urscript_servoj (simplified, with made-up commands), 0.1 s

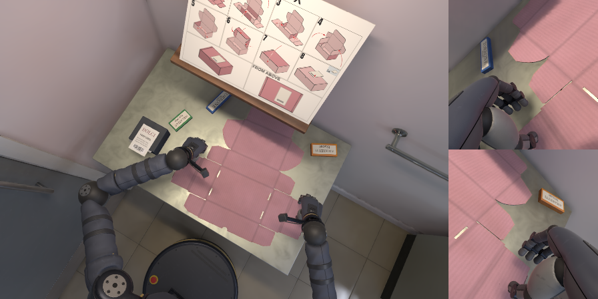R joints 66 26 -62 83 52 -78 29, 633 -102 72, -14 -5 -99, 93 33 -15, 43, tips 15 18 124, 21 76 125, 4 76 125, -12 77 122, -28 79 110. L joints 44 58 -43 102 52 -78 40, 551 340 50, -16 -2 -99, -98 -11 16, 42, tips 15 -19 124, 21 -76 125, 4 -76 125, -12 -77 122, -27 -79 109. Torso joints 635. Base. Camera 434 114 1231, 17 13 -98, 63 -78 0
right: servoj([1.1493, 0.4582, -1.0788, 1.4416, 0.9122, -1.3590, 0.4977])
right: rq_move(141)
right: set_thumb([0.015, 0.018, 0.124])
right: set_index([0.021, 0.076, 0.125])
right: set_middle([0.004, 0.076, 0.125])
right: set_ring([-0.012, 0.077, 0.122])
right: set_little([-0.028, 0.079, 0.110])
left: servoj([0.7733, 1.0151, -0.7528, 1.7882, 0.9028, -1.3656, 0.6916])
left: rq_move(142)
left: set_thumb([0.015, -0.019, 0.124])
left: set_index([0.021, -0.076, 0.125])
left: set_middle([0.004, -0.076, 0.125])
left: set_ring([-0.012, -0.077, 0.122])
left: set_little([-0.027, -0.079, 0.109])
set_torso([0.635])
set_base([0.000, 0.000, 0.0000])

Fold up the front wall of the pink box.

right: servoj([1.1617, 0.3814, -1.0989, 1.2881, 0.9186, -1.2871, 0.4102])
right: rq_move(137)
right: set_thumb([0.015, 0.017, 0.124])
left: servoj([0.7726, 1.0164, -0.7528, 1.7885, 0.9017, -1.3651, 0.6916])
left: rq_move(140)
left: set_thumb([0.014, -0.018, 0.124])
left: set_middle([0.004, -0.077, 0.125])
left: set_little([-0.027, -0.079, 0.110])
set_base([0.000, 0.000, 0.0006])
